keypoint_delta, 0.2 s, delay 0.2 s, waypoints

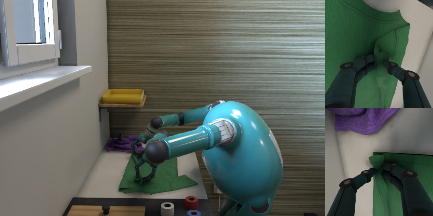R -151 671 1803, -52 85 9, 85 52 3, 11, tips 0 -14 145, 12 14 146, -12 14 146. L -97 670 1467, -47 88 1, -88 -47 0, 15, tips 0 17 145, 12 -15 147, -12 -15 146. Base. Camera 702, 0 21 98, 100 -1 0

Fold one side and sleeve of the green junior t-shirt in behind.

R501497500490495500511508500t500494500i500505500m500505500 L501498500492495500508504500t500505500i500496500m500495500 B500500500
